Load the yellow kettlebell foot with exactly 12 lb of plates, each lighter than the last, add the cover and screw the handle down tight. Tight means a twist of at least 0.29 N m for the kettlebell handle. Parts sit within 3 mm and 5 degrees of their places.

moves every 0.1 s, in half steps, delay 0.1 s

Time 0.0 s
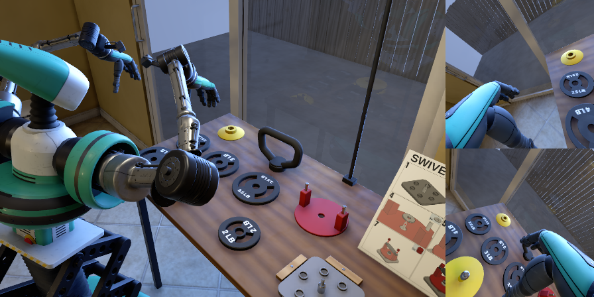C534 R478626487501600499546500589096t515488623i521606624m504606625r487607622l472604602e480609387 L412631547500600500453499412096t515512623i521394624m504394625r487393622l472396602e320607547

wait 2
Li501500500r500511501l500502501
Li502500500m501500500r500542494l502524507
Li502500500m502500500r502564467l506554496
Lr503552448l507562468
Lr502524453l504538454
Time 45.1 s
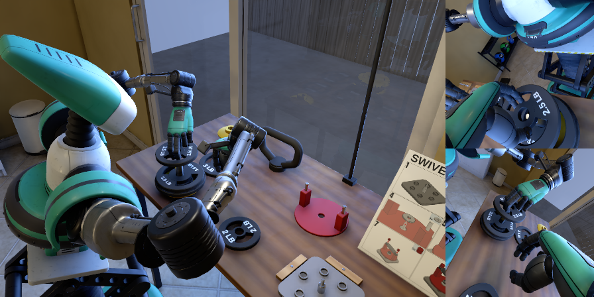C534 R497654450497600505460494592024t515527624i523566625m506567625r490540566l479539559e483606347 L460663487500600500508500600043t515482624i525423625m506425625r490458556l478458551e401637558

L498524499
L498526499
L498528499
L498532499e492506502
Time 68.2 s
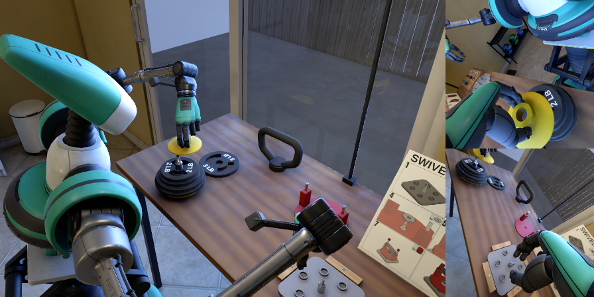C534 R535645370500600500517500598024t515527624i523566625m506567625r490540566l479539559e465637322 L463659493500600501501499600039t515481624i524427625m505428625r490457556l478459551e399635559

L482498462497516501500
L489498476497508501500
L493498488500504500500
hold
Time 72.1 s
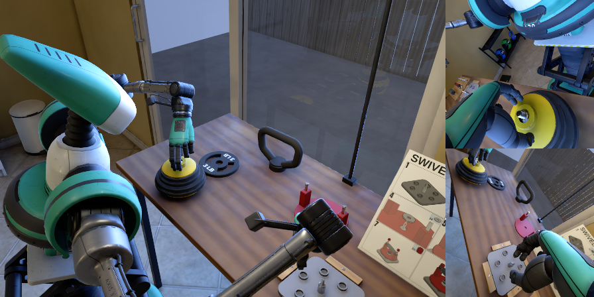C534 R535645370500600500517500598024t515527624i523566625m506567625r490540566l479539559e465637322 L460669487500600500499500600063t515492624i524415626m506414626r490461564l478461558e396637559

L506440502498460499500
L517448506498460499500r500499501
L530462510500460500500
L543476514500460500500
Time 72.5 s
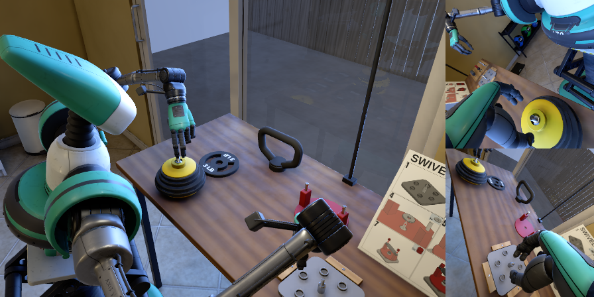C534 R535645369500600500517500598024t515527624i523566625m506567625r490540566l479539559e465637322 L462657488500600500470500595063t515492624i524415626m506414626r490460566l478461559e394634559

L555486519500462500500
L560492522500462500500e519488496
L562492521500460500500e522486495
L562492521501460498500e522486495
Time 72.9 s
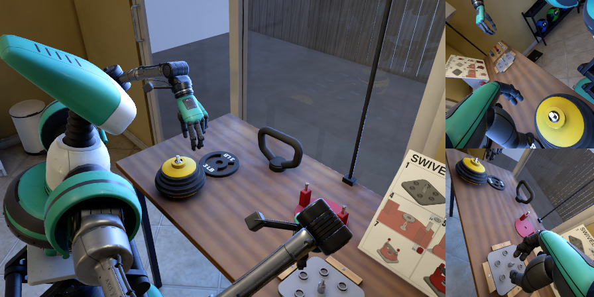C534 R535645370500600500517500598024t515527624i523566625m506567625r490540566l479539559e465637322 L474654491499600500444500583063t515492624i524415626m506414626r490460566l478461559e398631559

L562494521501460498500e525490495
L562494521501460498500e526488493
L562492521501460498500e526486493
L562492521501460498500
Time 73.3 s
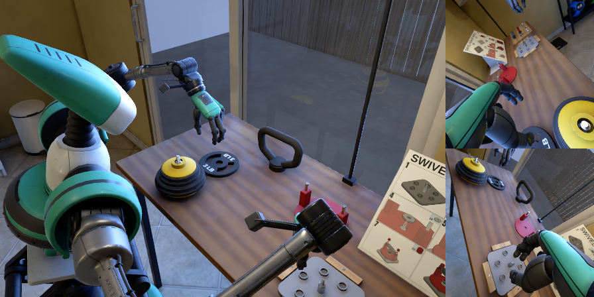C534 R535645370500600500517500598024t515527624i523566625m506567625r490540566l479539559e465637322 L487653495499600500423499563063t515492624i524415626m506414626r490460566l478461559e404628557

L562494521501460498500
L562492521501460498500
L562492521501460498500
L562494521501460498500
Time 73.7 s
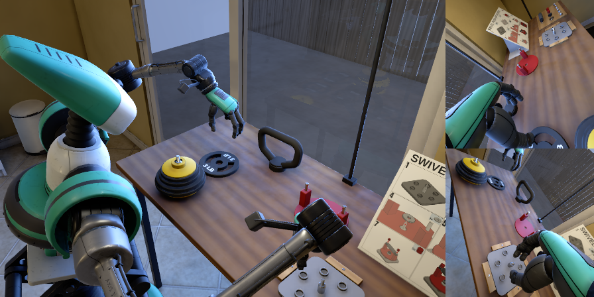C534 R535645370500600500517500598024t515527624i523566625m506567625r490540566l479539559e465637322 L501652500499600500408499539063t515492624i524415626m506414626r490460566l478461559e412626554

L562494521501460498500
L561494523500460500500e539478477
L561492523500460500500
L561492520501460498500
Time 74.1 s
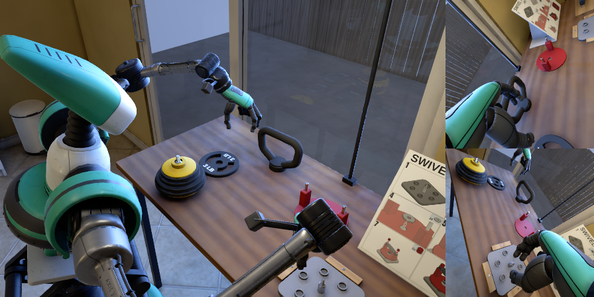C534 R535645370500600500517500598024t515527624i523566625m506567625r490540566l479539559e465636322 L514650504499600499401499510063t515492624i524415626m506414626r490460566l478461559e420622549

L561494520501460498500
L562494521501460498500
L562492521501460498500
L562494521503460499500
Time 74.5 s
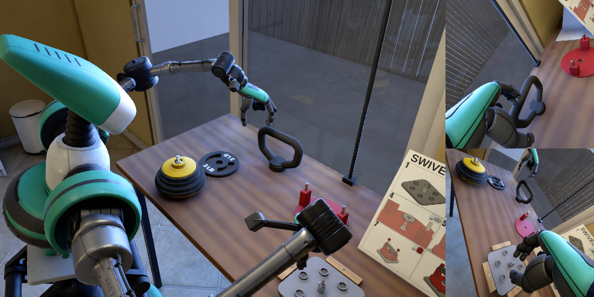C534 R535645370500600500517500598024t515527624i523566625m506567625r490540566l479539559e465637322 L527649508500600499402499481063t515492624i524415626m506414626r490460566l478461559e430619541

L561494520503460499500e552478446
L555500519501460498500
L548506517501460498500
L539520513500460500500
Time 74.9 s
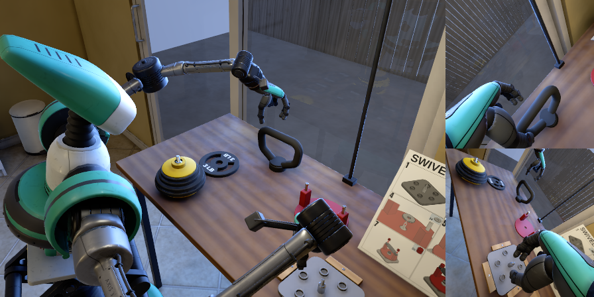C534 R535645369500600500517500598024t515527624i523566625m506567625r490540566l479539559e465637322 L540649512500600499411500454063t515492624i524415626m506414626r490460566l478461559e440617530

L528534509502460501500
L516540505503466499500
L508534503501474498500
L502522501501484498500
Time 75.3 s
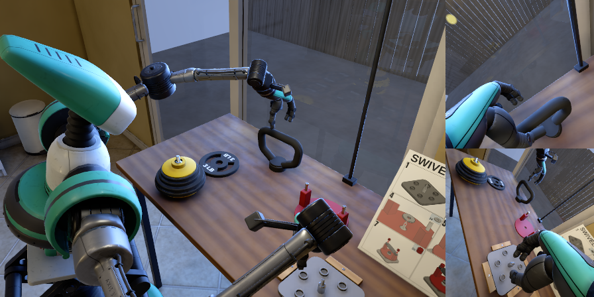C534 R535645369500600500517500598024t515527624i523566625m506567625r490540566l479539559e465637322 L545655513500600500426500432063t515492624i524415626m506414626r490460566l478461559e445619523

hold
hold
hold
L498500499t500495500i500505500m500505500
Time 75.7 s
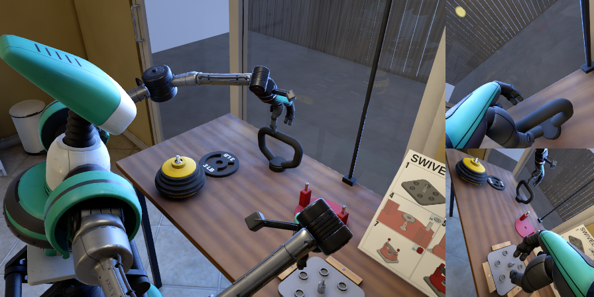C534 R535645369500600500517500598024t515527624i523566625m506567625r490540566l479539559e465637322 L545657513500600500430500429063t515492624i524415626m506414626r490460566l478461559e446619522

L497502498499500502500
L495504497t500495500i500505500m501505500
L495506497t500497500
L494508498500502500500t501487498i499506499m500507498r500500498l501500498
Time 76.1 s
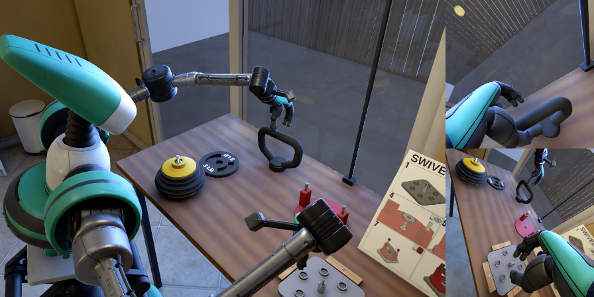C534 R535645369500600500517500598024t515527624i523566625m506567625r490540566l479539559e465637322 L544658513500600500430499429052t515487624i524420626m507420626r490460566l478461559e445620523

L495510497t500498500i500502500m500502500r499500500l501500500
L498510499t500501500i500499500m500499500r500500501
L500510500m500497501
L500510500
